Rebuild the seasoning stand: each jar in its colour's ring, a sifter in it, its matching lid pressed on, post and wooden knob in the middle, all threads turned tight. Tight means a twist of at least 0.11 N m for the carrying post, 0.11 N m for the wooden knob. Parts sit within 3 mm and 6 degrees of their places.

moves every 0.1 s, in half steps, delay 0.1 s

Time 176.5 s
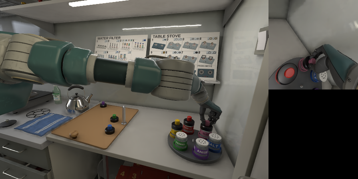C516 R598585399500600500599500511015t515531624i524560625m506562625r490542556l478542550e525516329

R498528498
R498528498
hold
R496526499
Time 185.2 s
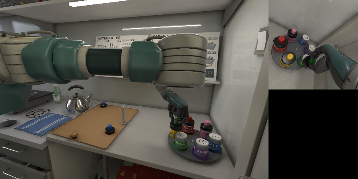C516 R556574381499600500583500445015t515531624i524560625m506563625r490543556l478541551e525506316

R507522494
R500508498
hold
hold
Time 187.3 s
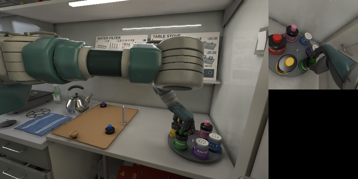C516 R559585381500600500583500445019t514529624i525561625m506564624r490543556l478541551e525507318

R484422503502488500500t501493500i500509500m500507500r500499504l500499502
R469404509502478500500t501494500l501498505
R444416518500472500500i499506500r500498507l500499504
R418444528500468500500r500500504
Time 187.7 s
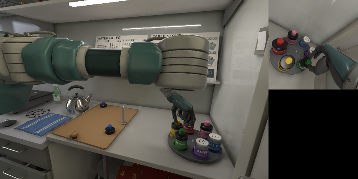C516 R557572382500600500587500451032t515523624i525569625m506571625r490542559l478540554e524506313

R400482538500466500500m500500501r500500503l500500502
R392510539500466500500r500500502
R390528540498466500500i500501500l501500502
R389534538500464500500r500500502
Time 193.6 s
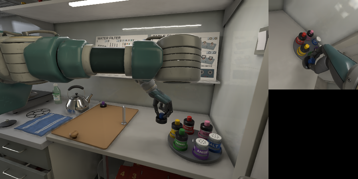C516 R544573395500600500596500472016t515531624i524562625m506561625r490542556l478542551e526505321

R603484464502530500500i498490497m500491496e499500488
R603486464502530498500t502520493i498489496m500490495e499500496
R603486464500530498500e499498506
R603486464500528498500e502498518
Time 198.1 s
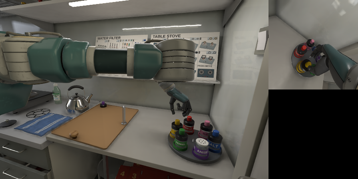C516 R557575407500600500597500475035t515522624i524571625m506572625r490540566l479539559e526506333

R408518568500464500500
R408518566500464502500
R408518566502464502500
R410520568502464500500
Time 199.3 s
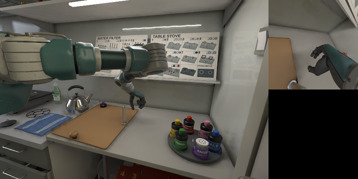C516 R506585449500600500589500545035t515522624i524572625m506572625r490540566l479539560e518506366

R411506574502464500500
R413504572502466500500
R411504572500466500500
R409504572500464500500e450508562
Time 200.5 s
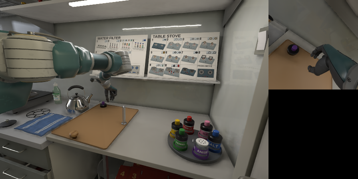C516 R452590497500600499532501595035t515522624i524572625m506572625r490540566l479539560e482513404

R418514568502482500500
R437520550500490500500
R460520531
R482514512502500500500
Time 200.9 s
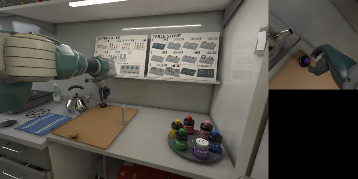C516 R440593508500600499523501597035t515522624i524572625m506572625r490540566l479539560e468519410

hold
hold
hold
hold
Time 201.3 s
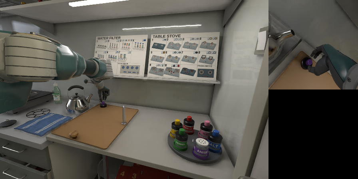C516 R439594509500600500524500597035t515522624i524572625m506572625r490540566l479539560e464521411

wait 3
R499498496
hold
hold
R497500496
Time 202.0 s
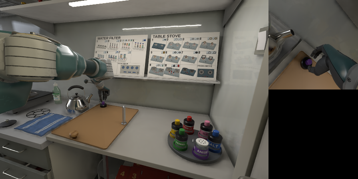C516 R439594509500600500524500597035t515522624i524572625m506572625r490540566l479539560e464521411

hold
R495510497t500504500i500496500m500495500
R496526499
R496534499t500504500i500496500m500495500
R498528498t500503500i500496500m500495500
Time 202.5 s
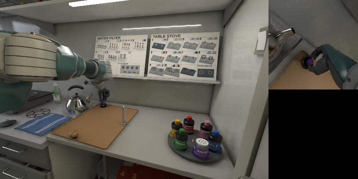C516 R439598509500600500524500597028t515525624i524568625m506568625r490540566l479539560e463522411

R498514498t500503500i500496500m500495500
Rt500503500i500496500m500495500
Rt500504500i500496500m500495500
Rt500499500i500496500m500499500
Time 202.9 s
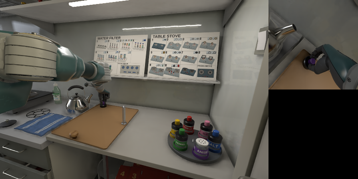C516 R439601509500600500524500597020t515528624i524563625m506562626r490540566l479539560e461525411

Ri500496500
Rt500505499i500499500m500497499
R499494496t501514497i499497499m500493498r500500498l500501498
R499486496t501515497r500500497l501500497
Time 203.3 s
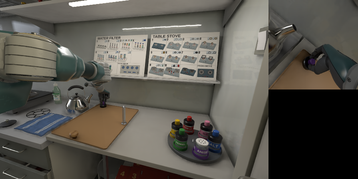C516 R439600509500600500524500597018t515529624i524561626m506561626r490540566l478539559e461525411

R509472486500502500500t501514496i499494498m500493497r500500497l501501497
R528456468500504500500t501514496m500491496r500500497l501501497
R550450447500512500500t501514496i499493498r500500497
R567456431500524500500t501517495i498492497m499490495r500500497l500500498
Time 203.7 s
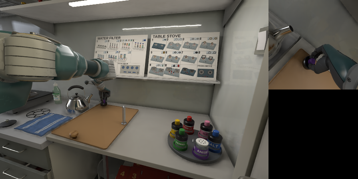C516 R442594505500600500526500597016t515530624i524561625m506561626r490540562l479540556e468521410

R573468421500532500500t501519494i498491497m499489495r500500497l500500498e592468462
R577478418498538500500t502520493l500500498e583470458
R576484416498540500500i499491497r500501497l500501498e569476461
R577482418498540500500l500501498
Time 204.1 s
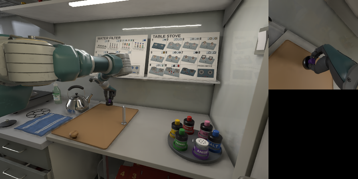C516 R459588488500600501550499587016t516530624i524561625m506561625r490541558l479541553e491512399

R577486418498540498500
R577486420498540498500r500501499l500501499
R577486420498540498500e553486450
R577484418498540500500e550482448
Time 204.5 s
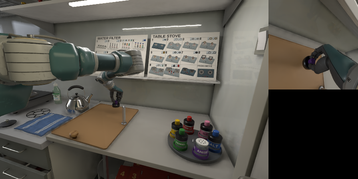C516 R475585472500600501571500570016t516530624i524561625m506561625r490542557l478542551e503510389

R577486418498540500500t501519494m500489495r499501499
R577484418500540500500
R577486420498540498500
R577484420498540498500e541490440
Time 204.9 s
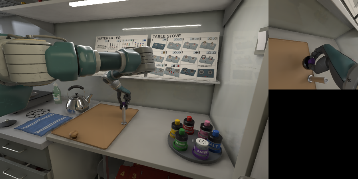C516 R490582456500600501588500548016t516530624i524561625m506561625r490542556l478542551e512508377

R577484420498540498500e536490439
R577484418500540500500e535492435
R577484420500540500500e533496434
R575486421498538500500e531496432
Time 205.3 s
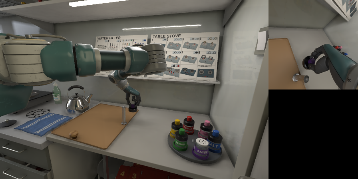C516 R506579440500600501598500522016t516530624i524561625m506561625r490542556l478542551e519506364

R575484421498538498500e524498431
R575484421500540498500
R575484421500540498500
R575484421498540500500
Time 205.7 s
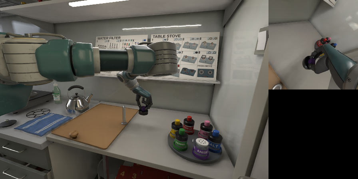C516 R522576424500600501600500495016t516530624i524561625m506561625r490542556l478542551e524506349

R575484421498538500500
R577484420500538500500
R575484419500540498500
R575484419500540498500
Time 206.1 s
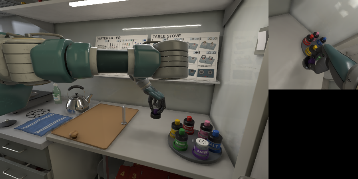C516 R536574409500600500596501472016t516530624i524561625m506561625r490542556l478542551e526506339

R575484421500540498500
R576484423500538500500
R575484421500538500500
R577484420500538500500
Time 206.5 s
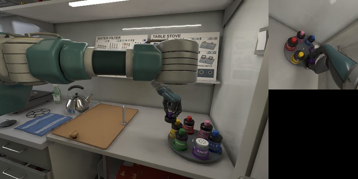C516 R551571393500600500584500446016t516530624i524561625m506561625r490542556l478542551e526506327

R577486420498540498500
R577490420498540498500
R572506424500534498500
R565528429500526500500
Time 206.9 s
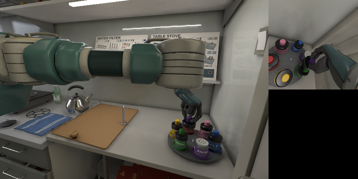C516 R569569375500600500565500424016t516530624i524561625m506561625r490543556l478542551e525506317

R548544447500516500500
R526546470
R508534488
R499516496
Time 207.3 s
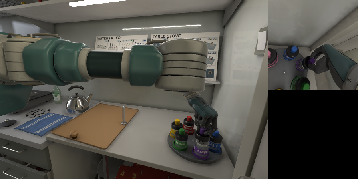C516 R576577368499600500559500419016t516530624i524561625m506561625r490543556l478542551e525507316

hold
hold
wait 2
R496498501t500519494
hold
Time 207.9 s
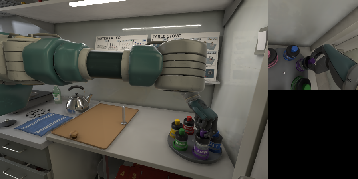C516 R576579368500600500559500420016t515530624i524561625m506561625r490543556l478542551e525508316

R496498501
hold
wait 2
R500502498
R502510498
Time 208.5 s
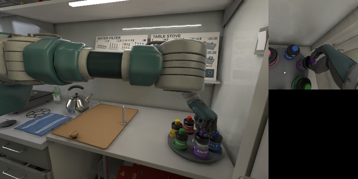C516 R576579368500600500559500420016t515530624i524561625m506561625r490543556l478542551e525508317

R500520498
R498528498
R497530496
R497530496
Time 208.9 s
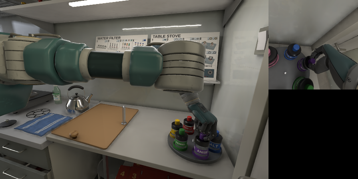C516 R577584368500600500559500420016t515530624i524561625m506561625r490543556l478542551e525508318

R498526498
R498528498
R498528498500500500500
Rt503520493
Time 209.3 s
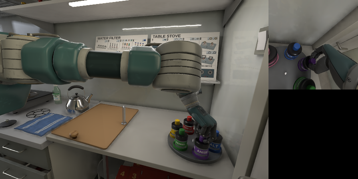C516 R576585368501600500559500419015t515530624i524560625m506561625r490543556l478542551e525509319

hold
hold
R498516500t501511498i499496499m500495499
R498508500t500501500i500501500m500500501
R498502500t500499500m500501500
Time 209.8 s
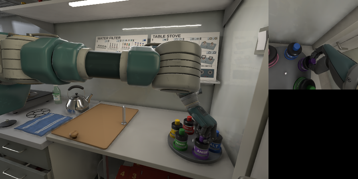C516 R577585368500600501559500419017t514529624i524560625m506561625r490543556l478542551e525509319

R496492501t500499500i500502500m500502500
R496476501t500498500i500503500m500502500
R494454501500498498500t500498500i500503500m500503500
R487426505500488500500t501495500i500507500m500507499r500500503l501498502
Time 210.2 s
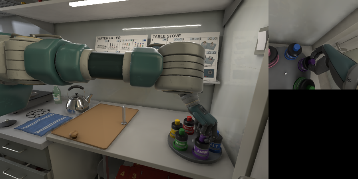C516 R577582368500600500560500420022t514527624i524563625m506564625r490543556l478542551e525508317

R477408509500478500500m500507500r500499504l500499503
R464410524500468500500t501498501i500505501r501497504l501498506
R450424535500464500500m500501501r500499505l500499504
R435448549500460500500r500499505
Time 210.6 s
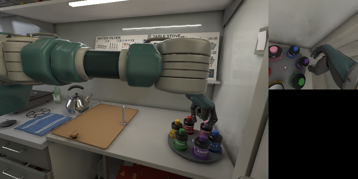C516 R571565372500600500574500433033t515523625i524570626m506571625r490540561l478540556e524506312

R426468556500460500500r500500504l500500502
R419490560500460500500
R419502560500462500500
R416506559500462502500r500500501l501500501
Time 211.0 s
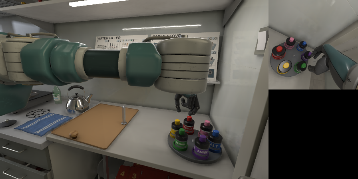C516 R556561385501600500590499456032t515523625i524570626m506570626r490540565l478540558e524506313

R418506558500462502500
R417506561500460500500
R419508560500460500500l500500501
R417508561500462502500
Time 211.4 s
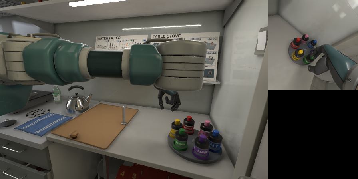C516 R542562396501600500598499478032t515523625i524570626m506570626r490540566l479540559e525507318

R418506558500462502500
R418506558500462500500
R418508558502460500500e502490551
R419508560502460500500e501486553
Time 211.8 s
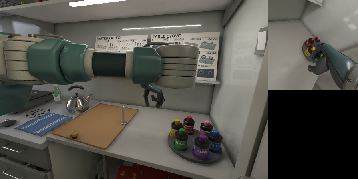C516 R524565410500600500600500508032t515523625i524570626m506570626r490540566l479540560e526507330

R419504560502462500500
R418508558500462502500
R418508558500462502500
R418508558500460500500
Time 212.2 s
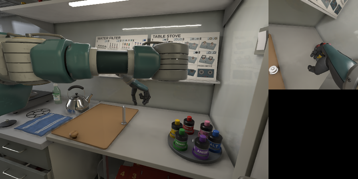C516 R508566422500600500594500534032t515523625i524570626m506570626r490540566l479540560e525507342

R419508560500462500500e489498564
R419514560500464500500
R422520557500470500500
R440528543500482500500
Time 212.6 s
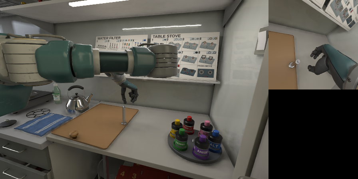C516 R493569435501600499582500557032t515523625i524570626m506570626r490540566l479540560e522507356

R461528527
R482518510502500502500
hold
hold
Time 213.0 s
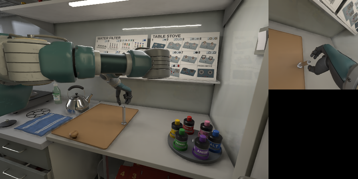C516 R488573438500600500581500559032t515523625i524570626m506570626r490540566l479540560e520510361

hold
hold
R498524500t500506500i500494500m500495500
R498546500
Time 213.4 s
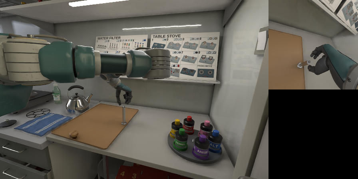C516 R488573438500600500581500559032t515523625i524570626m506570626r490540566l479540560e521510361

R500556498t500506500i500493500m501494500
R498544500t500505500i500493500m501494500
R498530498t500505500i500493500m500494500
R498514498t500506500i500493500m500494500
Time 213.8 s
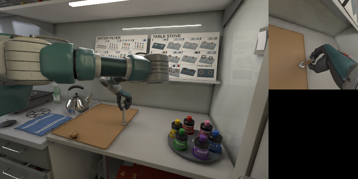C516 R488584439500600500581500559015t515531625i524560626m507562626r490540566l479540560e520515362

Rt500504499i499497499m500498499
Rt501511496i498495497m500496497r500500498l500500498
Rt501518493i498492496m499493496r500500497
R498500498t502520493i498491497m499491496r500500497l501500497
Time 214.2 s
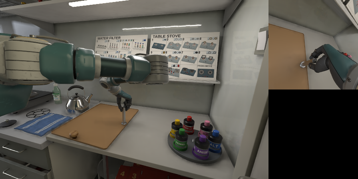C516 R488584439500600500581500559012t515533624i524559625m506561625r490540564l478540558e520515362

Rr500500497
Rt501518494r500500497l501501498
R498490498r500500497l500500498e500492500
R498476498500498500500e503484495
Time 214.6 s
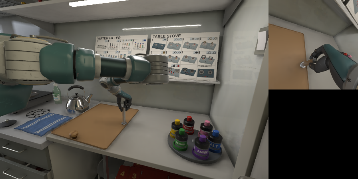C516 R488584439500600500581500559012t515533624i524559626m506560625r490540561l479540555e520514362

R500446498500494500500r500500497l500500498e507474486
R505418493500488500500e513462473
R519398484500480500500r500501498l500501498
R537398474500472500500
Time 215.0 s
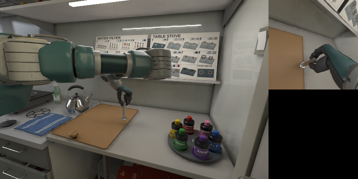C516 R489573438500600500577500563012t515533624i524559626m506560625r490540558l479540553e521510359

R561414461500468500500
R579438449500466500500r499501499l500501498
R590462440500466500500
R595480437500466500500e502500365
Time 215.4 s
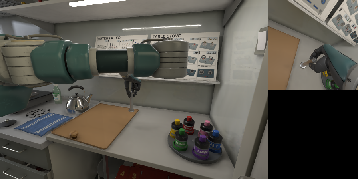C516 R505557428500600500559500581012t515533624i524559626m506560625r490541557l478542551e526505332

R597490437502466500500r500501499
R597492439502466500500
R597494439500466500500
R599492438500466500500
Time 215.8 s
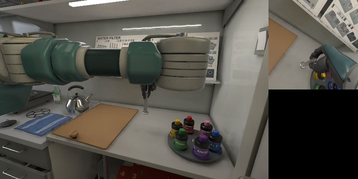C516 R525555415499600500539500592012t515533624i524559626m506560625r490542556l478542551e524505310

R602494440500466498500
R602492442502464498500
R603494446500464498500
R603492448500466500500
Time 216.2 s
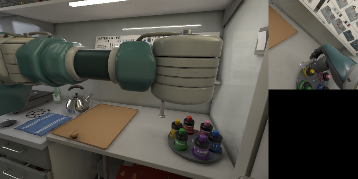C516 R543554404500600500519500598012t515533624i524559626m506560625r490542556l478542551e521506301

R604494451500466500500
R605498455500464498500
R600518461500464498500
R591542466500466498500
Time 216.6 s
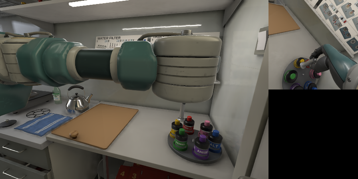C516 R567555394499600500492500600012t515533624i524559626m506560625r490542556l478542551e522506305

R568574473500470498500
R543590481502474498500
R520582488500484498500
R507558492
